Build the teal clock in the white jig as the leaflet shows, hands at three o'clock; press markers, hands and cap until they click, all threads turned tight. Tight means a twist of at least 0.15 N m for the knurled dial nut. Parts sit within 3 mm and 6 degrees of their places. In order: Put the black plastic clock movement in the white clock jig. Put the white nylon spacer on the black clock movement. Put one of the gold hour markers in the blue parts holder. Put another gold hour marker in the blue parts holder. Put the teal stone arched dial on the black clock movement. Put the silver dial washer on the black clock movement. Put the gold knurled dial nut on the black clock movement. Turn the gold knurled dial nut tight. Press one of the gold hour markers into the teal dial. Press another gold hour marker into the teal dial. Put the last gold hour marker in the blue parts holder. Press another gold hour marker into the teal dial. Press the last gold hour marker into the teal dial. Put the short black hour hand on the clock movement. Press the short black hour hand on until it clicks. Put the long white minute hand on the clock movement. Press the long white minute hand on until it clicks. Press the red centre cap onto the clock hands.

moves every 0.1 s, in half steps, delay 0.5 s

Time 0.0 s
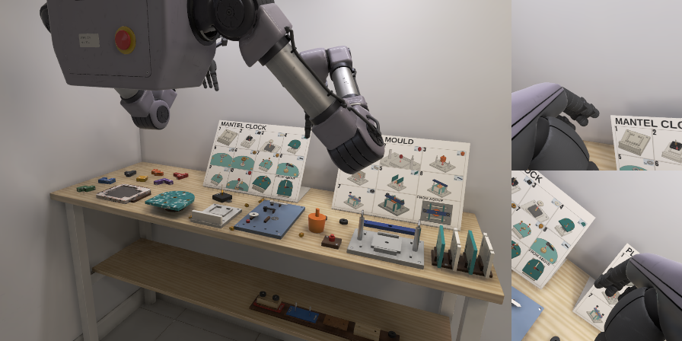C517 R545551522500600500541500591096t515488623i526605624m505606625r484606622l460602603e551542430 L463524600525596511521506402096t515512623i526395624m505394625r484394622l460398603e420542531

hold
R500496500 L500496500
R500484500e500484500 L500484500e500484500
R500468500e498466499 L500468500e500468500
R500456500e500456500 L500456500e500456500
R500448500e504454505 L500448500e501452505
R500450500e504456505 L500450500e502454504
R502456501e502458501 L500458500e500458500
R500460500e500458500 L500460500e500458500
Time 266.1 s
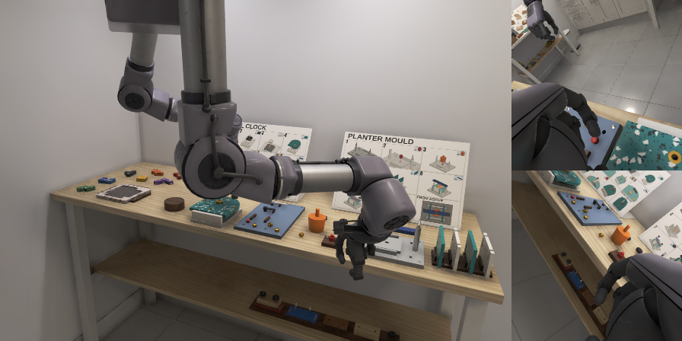C517 R552609422499600502495498600021t515522608i523571610m505543574r489540566l473538559e482539381 L485610530494600499452498588017t515476608i523433610m505457575r489460566l473462560e417527517

L529520475500516504500t500500499i500501500
L529520475500514504500t500499500i500499500
L527518474500514504500i500499500
L525516478500514504500m500500501l500500501
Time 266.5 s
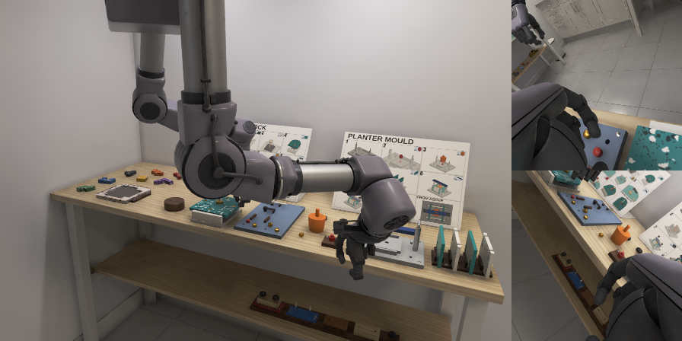C517 R552609422499600502495498600021t515522608i523571610m505543574r489540566l473538559e482539381 L492616523490600500465497593014t516474609i523434610m505457575r489460566l473462560e429533509

L523514481500512504500
L518512485501510503500
L514510488501508503500
L512508488501506503500
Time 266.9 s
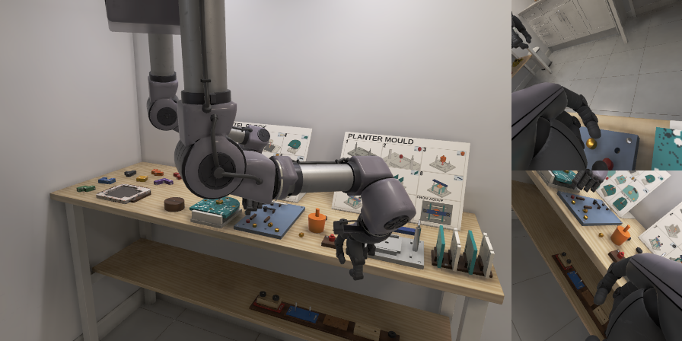C517 R552609422499600502495498600021t515522608i523571610m505543574r489540566l473538559e482539381 L497619518488599500474497596014t516474608i523434609m505456574r489460566l473462559e440536503

L510506492500504500500
L506504494500502500500
hold
L500500500
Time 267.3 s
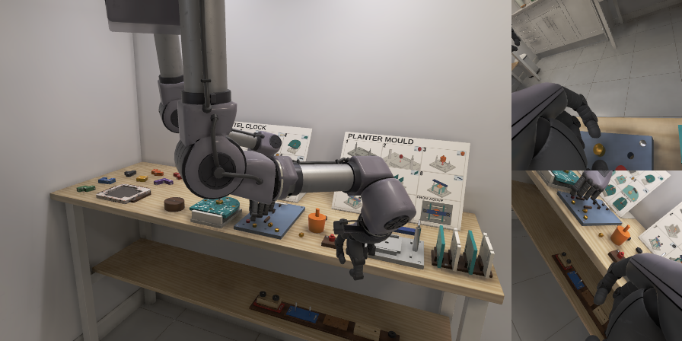C517 R552609422499600502495498600021t515522608i523571610m505543574r489540566l473538559e482539381 L501622515485599501482496598013t516474608i523434609m505457575r489460566l473462560e449537500

hold
hold
hold
L499510497
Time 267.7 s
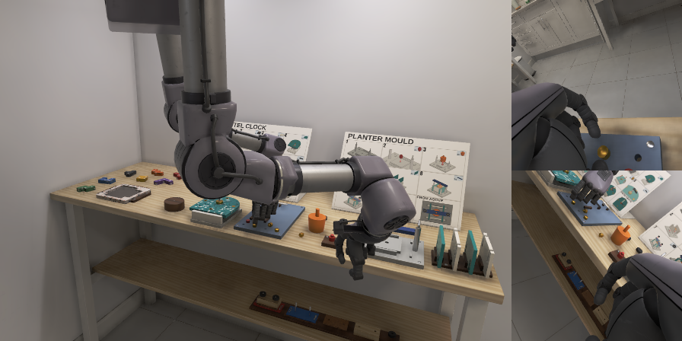C517 R552609422499600502495498600021t515522608i523571610m505543574r489540566l473538559e482539381 L503623514485599501484496599013t516474608i523434609m505457575r489460566l473462560e451537499

L500520493
L500520493
L500516496
L501514498
L501512498
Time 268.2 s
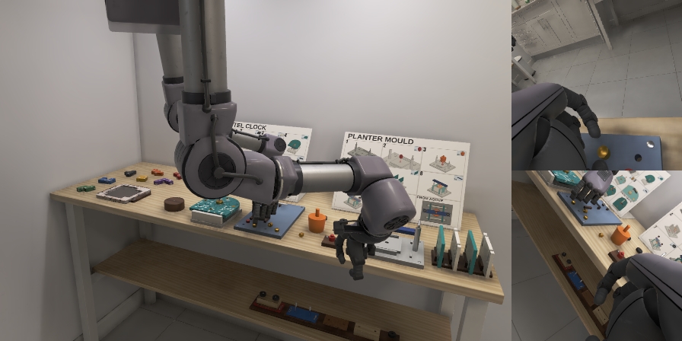C517 R552609422499600502495498600021t515522608i523571610m505543574r489540566l473538559e482539381 L503623514485599502484496599013t516474608i523434609m505457575r489460566l473462560e452537499

L500508500
L500504500i500500501
hold
Lt500499500i500501501m500500499r500500499l500500499
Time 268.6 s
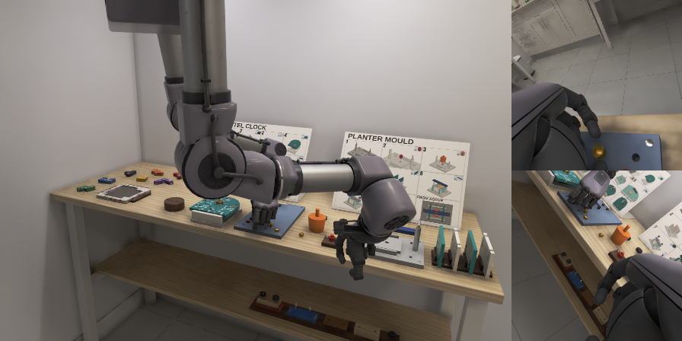C517 R552609422499600502495498600021t515522608i523571610m505543574r489540566l473538559e482539381 L502627513485599501484496599013t516474608i523434609m505457575r489460566l473462560e454537499

Lt500496499i500503499m500500497r500500497l500500497
hold
Lt500496499m500500497r500500497
Li500502500m500500497r500500497l500500498
Lm500500497l500500498
Lt500499500m500500497r500500497l500500498
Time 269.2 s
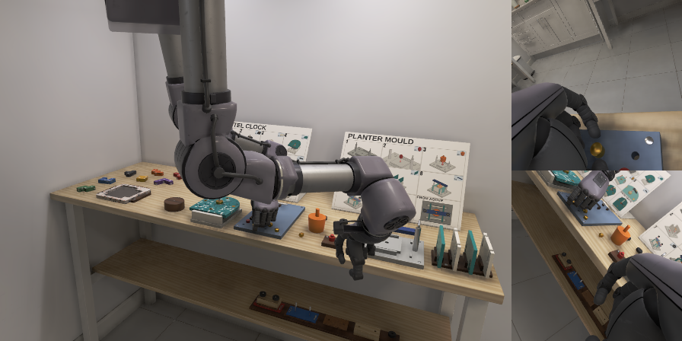C517 R552609422499600502495498600021t515522608i523571610m505543574r489540566l473538559e482539381 L503628512485599501484496599013t516473608i523435609m505456574r489460566l473462559e455537499

Lt500498500i500502500m500500497r500500497l500500498
L500500500m500500497l500499498
L500492500t500498500m500500497r500499498
L497482501t500498500i500502501m500499498l500499498
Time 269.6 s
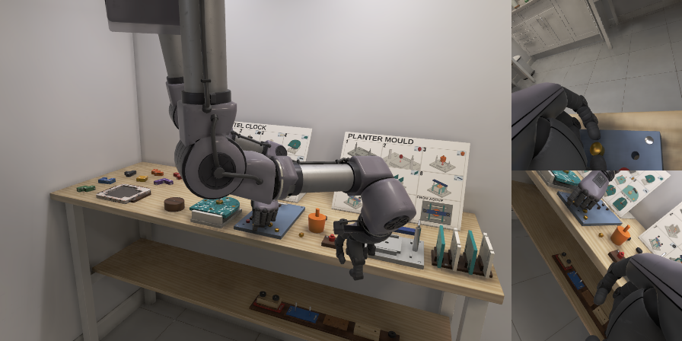C517 R552609422499600502495498600021t515522608i523571610m505543574r489540566l473538559e482539381 L503628512485599501484496599007t516469607i522438607m505456570r489460561l473462556e455537499

L491470504r500498499l500499499
L481462508500498500500t500498500i500502500
L460458520500494500500t499500501i500500501m500501509r500501509l500501507
L437462532500490500500t500497501i500503501
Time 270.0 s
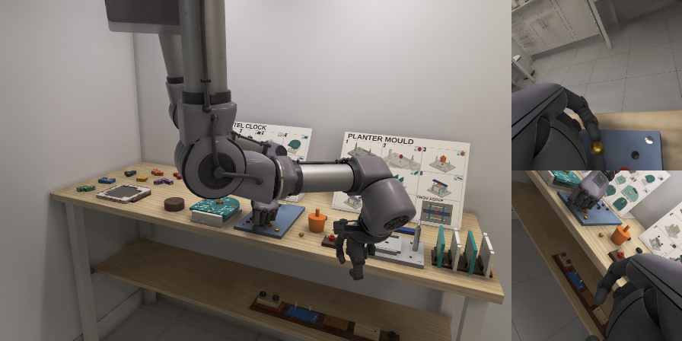C517 R552609422499600502495498600021t515522608i523571610m505543574r489540566l473538559e482539381 L503628512485599501484496599004t516467607i522440607m505456566r489460558l473461553e454537499

L438470530500490500500t500497501
L467486515t500496501i500504501r500500502
L492496502t500497500i500504500m500500501
Lt500497500i500505500
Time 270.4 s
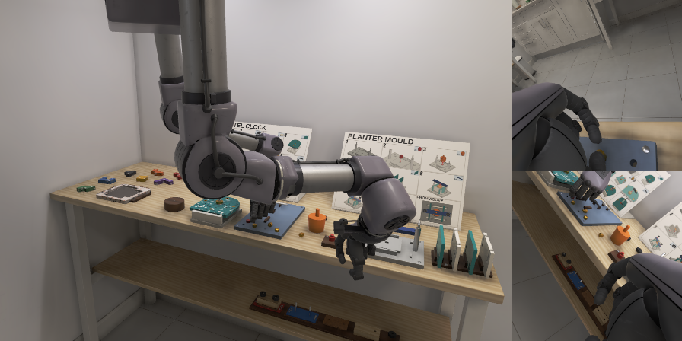C517 R553609422499600502495498600021t515522608i523571610m505543574r489540566l473538559e483539381 L498620514485599502482496598002t516465607i522441608m505456566r488458559l473461554e444537500

Lt500497500i500505500
Lt500501500i500499500
L505502499500504500500t500505500i501493500
L512506496500510500500t500509500i501490500
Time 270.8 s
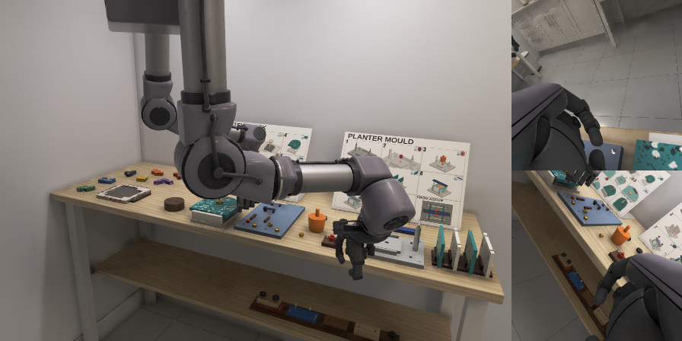C517 R552609422499600502495498600021t515522608i523571610m505543574r489540566l473538559e482539381 L490616518485599501477496597000t516462608i522445610m505457574r489460566l473462559e433535504

L519510492500516500500t500511500i501489500
L525514489500522500500t500509500i501492500
L531516488500528500500
L536518487500532500500
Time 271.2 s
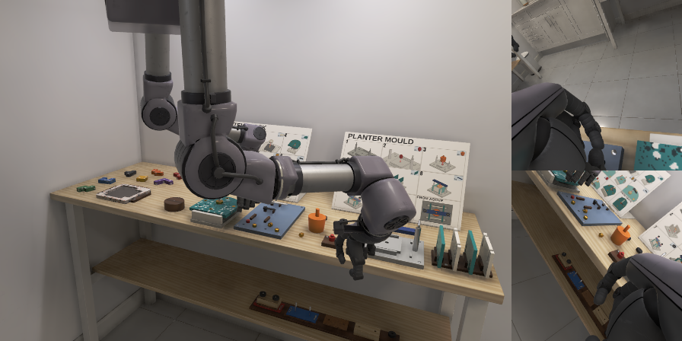C517 R552609422499600502495498600021t515522608i523571610m505543574r489540566l473538559e482539381 L490616518485599501478496598000t516462608i521446610m505457574r489460566l473462559e434536503

L533516487501530503500
L529514487501526503500
L522510490500522500500
L517508494500516500500
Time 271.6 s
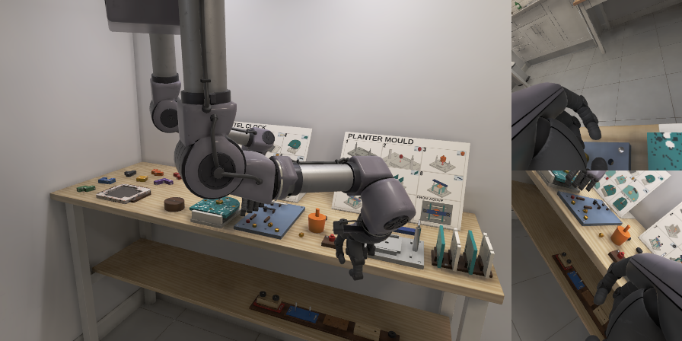C517 R552609422499600502495498600021t515522608i523571610m505543574r489540566l473538559e482539381 L495619516486599503494496600012t516473608i523435610m505457574r489460566l473462559e444537500

L511504497500510500500
hold
hold
L496512495502498501500
